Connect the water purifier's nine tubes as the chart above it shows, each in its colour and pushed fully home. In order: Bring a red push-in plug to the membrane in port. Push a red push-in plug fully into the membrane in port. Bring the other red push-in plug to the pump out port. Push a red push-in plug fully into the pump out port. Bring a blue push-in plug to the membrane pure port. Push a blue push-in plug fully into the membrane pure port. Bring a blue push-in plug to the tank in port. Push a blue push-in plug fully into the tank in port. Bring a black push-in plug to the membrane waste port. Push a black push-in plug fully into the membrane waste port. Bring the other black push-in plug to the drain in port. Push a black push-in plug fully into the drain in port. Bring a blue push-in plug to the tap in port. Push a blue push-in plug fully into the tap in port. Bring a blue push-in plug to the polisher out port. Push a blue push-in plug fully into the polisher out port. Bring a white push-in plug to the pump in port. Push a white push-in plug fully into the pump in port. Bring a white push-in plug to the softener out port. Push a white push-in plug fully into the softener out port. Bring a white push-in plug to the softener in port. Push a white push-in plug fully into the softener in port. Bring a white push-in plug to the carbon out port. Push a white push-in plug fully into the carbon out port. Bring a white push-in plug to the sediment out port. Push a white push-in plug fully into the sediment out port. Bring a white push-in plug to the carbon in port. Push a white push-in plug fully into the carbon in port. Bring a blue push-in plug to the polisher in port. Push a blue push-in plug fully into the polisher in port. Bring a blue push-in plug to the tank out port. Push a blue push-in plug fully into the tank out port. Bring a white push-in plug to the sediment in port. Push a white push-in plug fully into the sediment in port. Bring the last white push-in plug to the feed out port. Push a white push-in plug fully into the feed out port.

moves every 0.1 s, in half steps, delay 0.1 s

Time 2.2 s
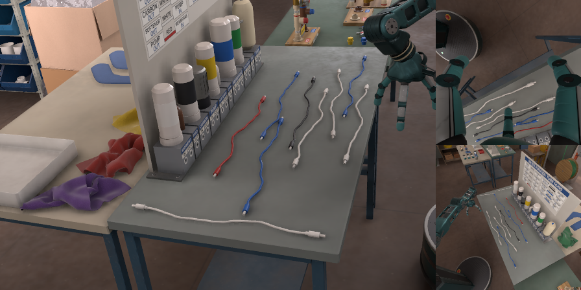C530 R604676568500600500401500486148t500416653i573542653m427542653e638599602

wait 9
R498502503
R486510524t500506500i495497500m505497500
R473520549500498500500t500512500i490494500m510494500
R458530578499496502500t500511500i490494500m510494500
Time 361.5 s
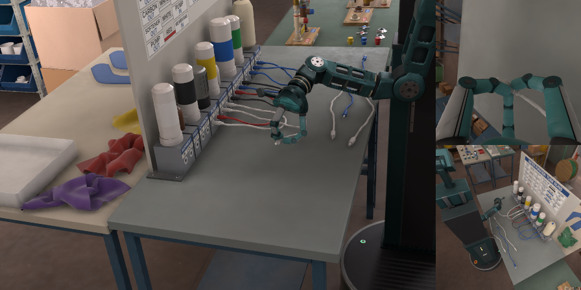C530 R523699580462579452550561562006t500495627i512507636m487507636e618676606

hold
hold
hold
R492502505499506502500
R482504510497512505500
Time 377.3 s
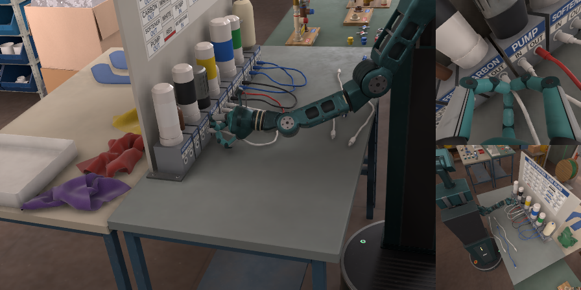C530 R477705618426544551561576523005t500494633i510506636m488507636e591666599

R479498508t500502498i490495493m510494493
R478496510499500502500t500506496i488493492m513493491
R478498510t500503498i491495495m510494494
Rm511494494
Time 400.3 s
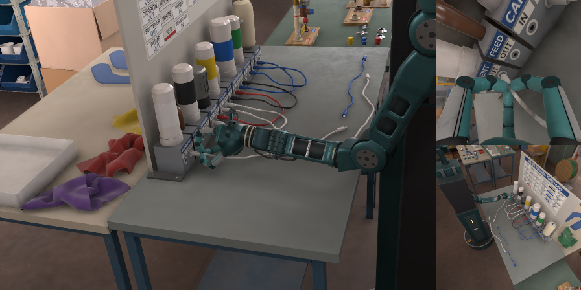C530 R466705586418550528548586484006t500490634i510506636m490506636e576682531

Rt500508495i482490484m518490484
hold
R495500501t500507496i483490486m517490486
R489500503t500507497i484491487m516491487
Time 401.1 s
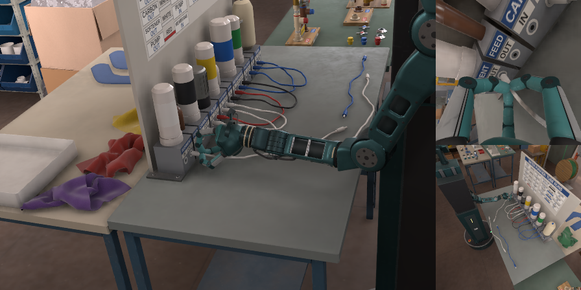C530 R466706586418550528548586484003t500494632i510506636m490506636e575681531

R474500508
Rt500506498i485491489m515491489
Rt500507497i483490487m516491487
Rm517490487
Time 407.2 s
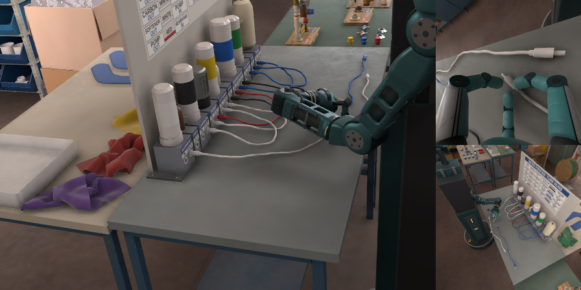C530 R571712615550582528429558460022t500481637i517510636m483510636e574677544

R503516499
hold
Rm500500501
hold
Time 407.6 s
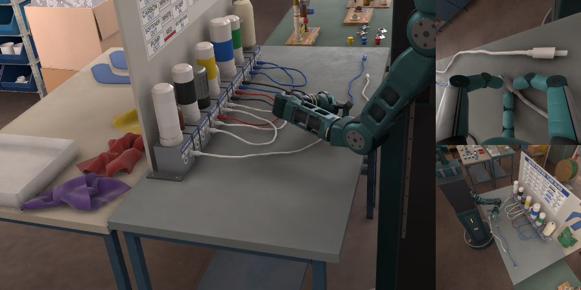C530 R571714615550582528428557461021t500481637i516509636m484509636e574677544

Rt500503500i499499501m502499501
Rt500505500i497498501m504498501
Rt500505500m504498500
Rt500504500i496498500m504497500
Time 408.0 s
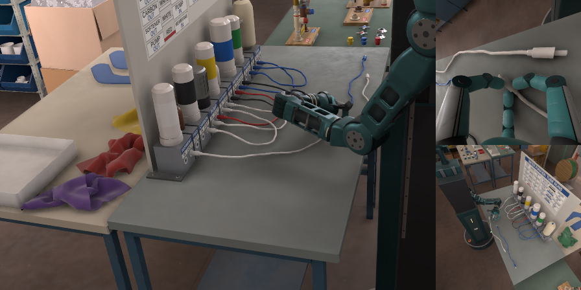C530 R571714615550582528428557460016t500484637i514508636m486508637e574677544

Rt500501499i498499499m502499498
Rt500506495i490494493m510494492
Rt500512490i483490485m517490484
Rt500513490i480488481m521488481
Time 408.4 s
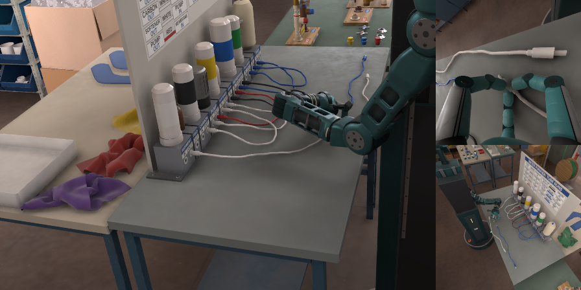C530 R571714615550582528428557460011t500489634i513508636m487508636e574677544

R502506501t500508496i479488481m521488481
R502490501t500500504i481489483m519489483
R502472501t500498504i483490485m517490485
R502458501t500496505i485491488m515491488
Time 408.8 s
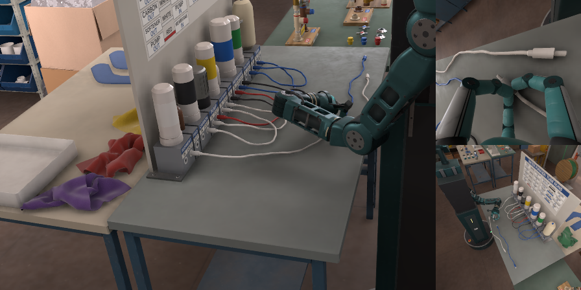C530 R571713615550582528428557460004t500499626i513508636m488507636e574677544

R500458500t500494506i487493490m513493490
R500474500t500493506i489494491m511494491
Rt500493506i490494492m509495492
Ri491495493m509495493
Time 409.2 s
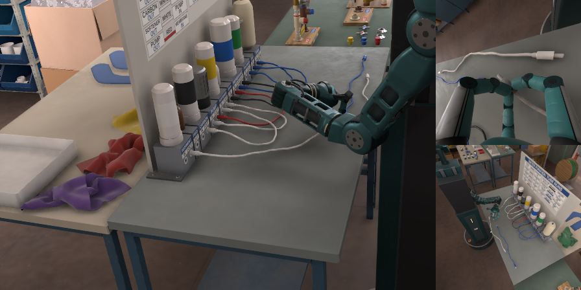C530 R571706615550582528428557460006t500495629i513508636m488507637e574677544

R500500500t500499502i490494492m510494491
Rt500502499i488493490m512493489
Rt500504498i487492489m513492489
Ri487492489m513492489
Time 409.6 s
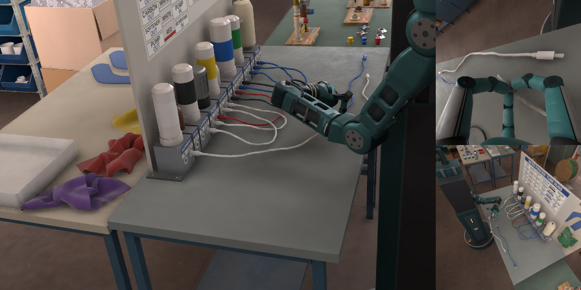C530 R571706615550582528429558460008t500493630i513508636m488507637e574677544

Ri487492489m513491488
R495498501500498500500t500500501i488492490m512492490
R482492503503486499500i489492491m512492490
R464486506505474496500t500498502i489493491m511492491
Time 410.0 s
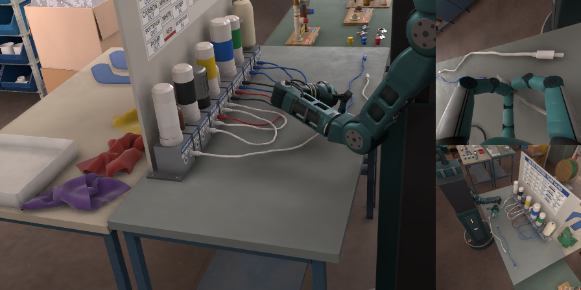C530 R571706615550582528429558460006t500496628i513508636m488507636e574677544

R445484507509462493500i490493492m510493491
R432486508511452493500i490493492m510493492
R429494509513448494500i490493492m510493491
R430498507513448494500t500500501i490492492m510492491
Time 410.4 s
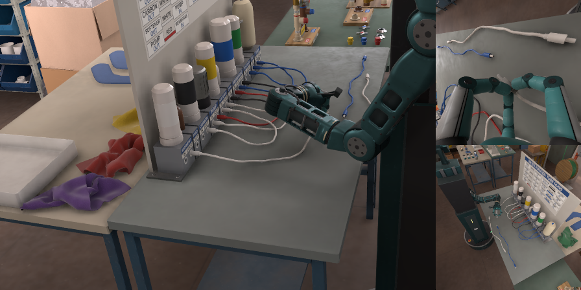C530 R558703618542577548447564445007t500495629i513508636m488507637e574678539

R429500506513448494500i490492491m510492491
R429502506512448495500i490492491m510492491
R430502507512448495500i490492492m510492491
R430500507512448495500i490492492m510492491
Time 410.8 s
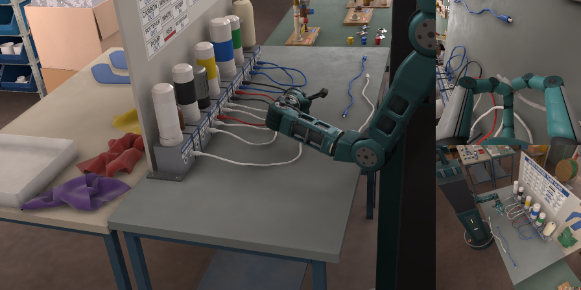C530 R542703620524570567473571435007t500495629i513508636m488507637e577681532

R431498506515448495500t500501500i490492492m510492491
R435498503516448496500i491492492m510492492
R436498502516448496500i491492492m510492492
R439496501517448494500i491492492m509492492
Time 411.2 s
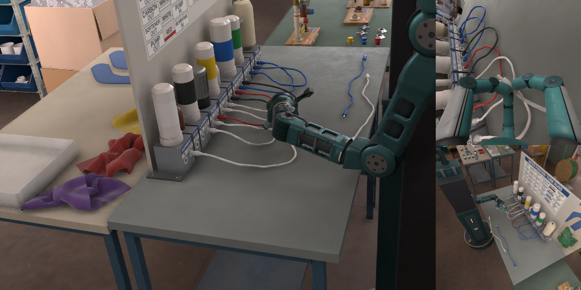C530 R527702621499562578501578438006t500495628i513508636m488507637e581684528

R440494499517448494500i491492492m509492492
R444492497517450494500t500499500i491492492m509492492
R446492493518450492500i492492493m508492492
R448492490516448489500i492492493m508492492
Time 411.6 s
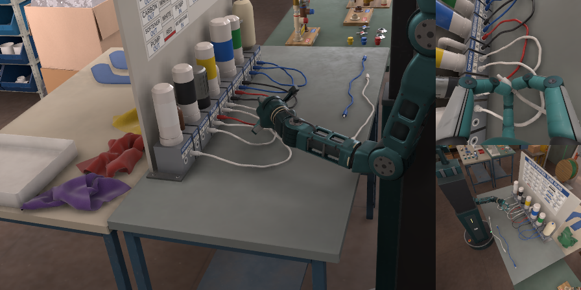C530 R514700621475554581523584451006t500495628i513508636m488507637e586685526

R449494484513448487500t500498503i488493490m512493490
R448492478512450484500t500499502i487493489m513493489
R447492471509452477500t500500502i487492489m513492489
R447492468507454472500
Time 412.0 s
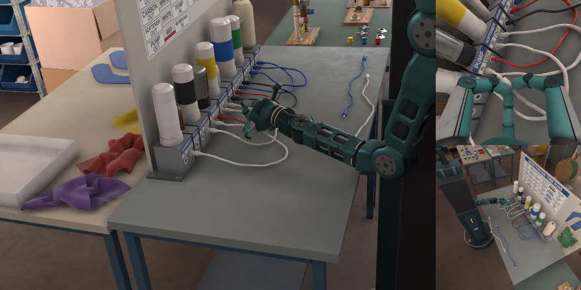C530 R501699617450550571549583476007t500494629i513508636m488507636e588685527

R448494462506458466500
R445506463505464464500
R437522469508470463500
R431534480508476467500
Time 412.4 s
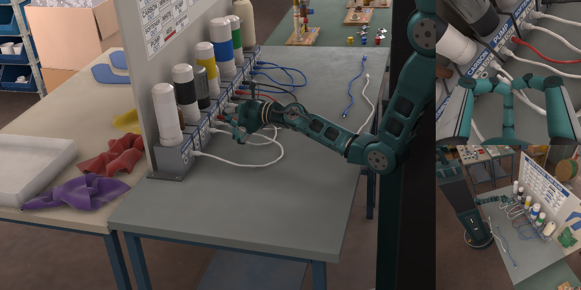C530 R489700609445560558573569497007t500494629i513508636m488507636e584684530

R436532494505486480500
R450524503501494491500
R473512503499498497500
hold
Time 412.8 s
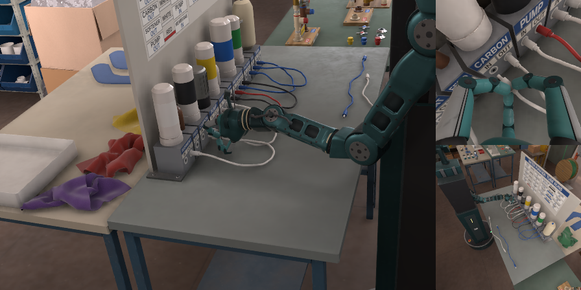C530 R477706608449566555581558506007t500494629i513508636m488507636e574680536

hold
hold
hold
hold
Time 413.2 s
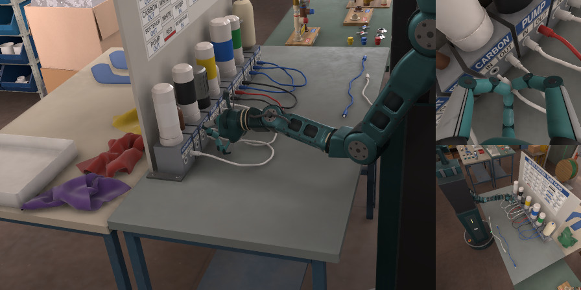C530 R477706608449566555581558506007t500494629i513508636m488507636e573679536

R501500503
hold
hold
R491500504499500497500
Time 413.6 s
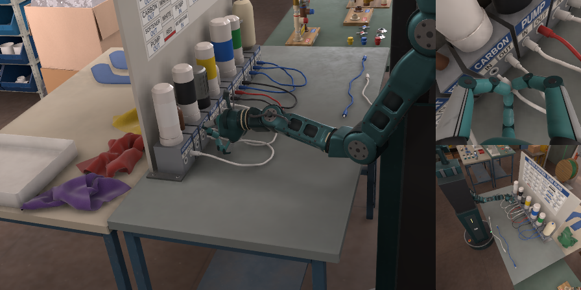C530 R477706608449566555581558506007t500494629i513508636m488507636e573679537

R482502508498500496500
R484500507
R492502502
R495500501
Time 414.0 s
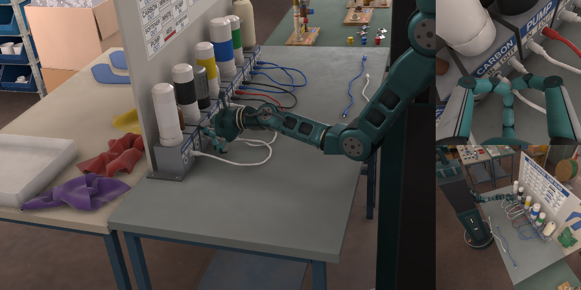C530 R474707609450567554582557505007t500494629i513508636m488507636e570677538

R495498501
R495498501
R495500501
hold
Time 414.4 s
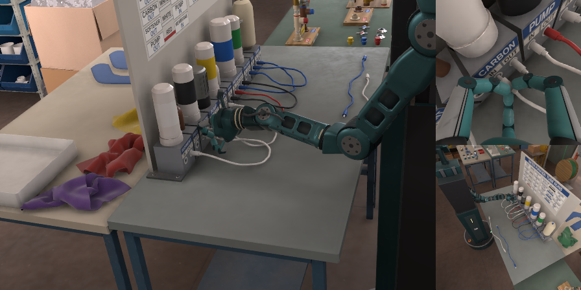C530 R473707610450567554582557505007t500495629i513508636m488507636e569677539

hold
hold
R497496498504496509500
R497494498508492518500
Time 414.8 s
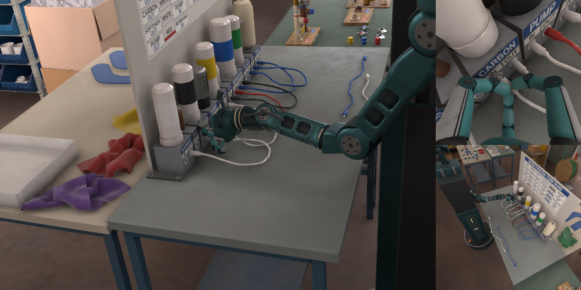C530 R473707610449567554582557506007t500495629i513508636m488507636e569677539

R497494498507490523500t500500501i487493490
R497492498507492523500
R498492499504494516500m513493490
R497494501503498507500i488493490
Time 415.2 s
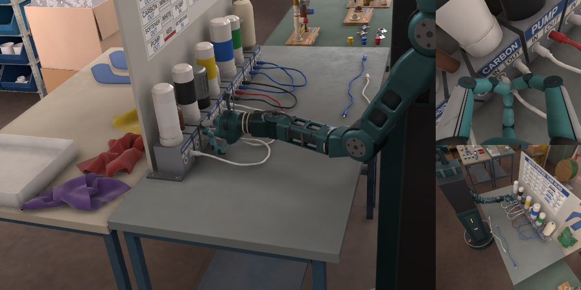C530 R473706609437556554572568514007t500494630i513508636m488507636e572678538

Ri488493491m512493490
hold
Ri489493491
R497498501501500503500t500502498i487492489m514492488
R490498501501500505500t500505497i483490486m517490485
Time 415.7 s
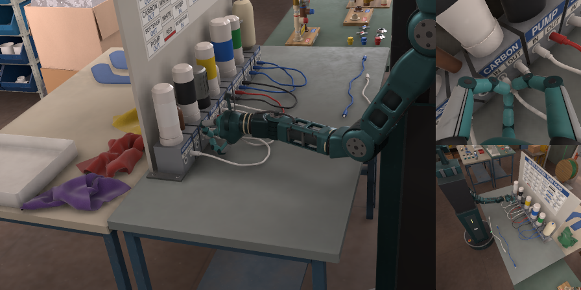C530 R473705609436554554571569514007t500494630i513508636m487507636e573678538

R486500503501502505500t500505496i483490485m518489484
R487498502502502504500
Rt500504499i482490485
R493496500t500503500
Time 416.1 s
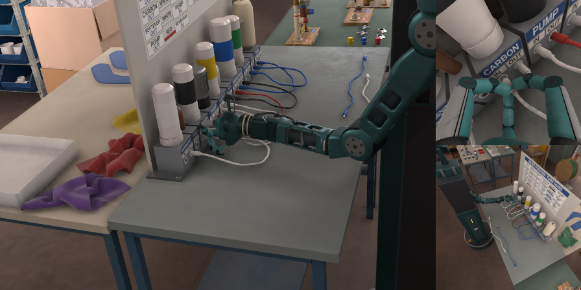C530 R472706609435552555569571514006t500495628i513508636m487507636e572678539

hold
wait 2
R495498501t500502500i486492489m515492488
R497498501500500500500t500501500i495497497m505497497
Rt500499500i500500501m499500500
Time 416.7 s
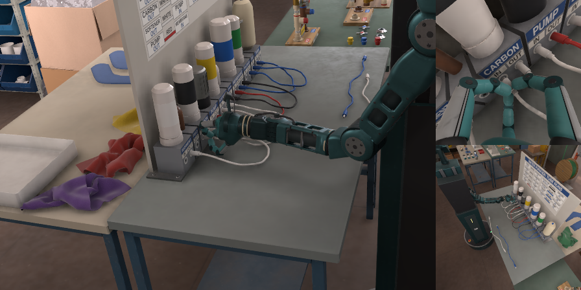C530 R472706609435552555569571514006t500496627i513508636m487507636e572678539

Rt500498500i501501500
Rt500497500i502501500m498501500
Rt500497500i502501499m498501500
Rt500493502i504502500m496502500
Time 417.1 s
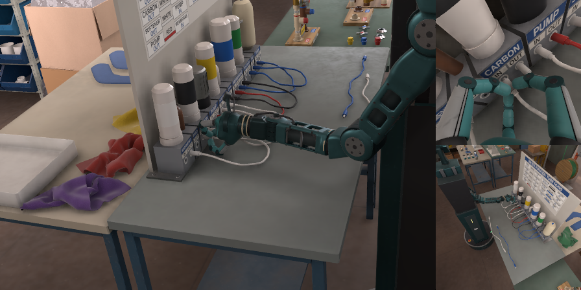C530 R471705609435552555569571514009t500495628i514508637m486508637e572678539

Rt500491505i504502500
R507502500502494504500t500490507
R513502498504490509500t500493506i501500500
R516502496505488512500t500495504
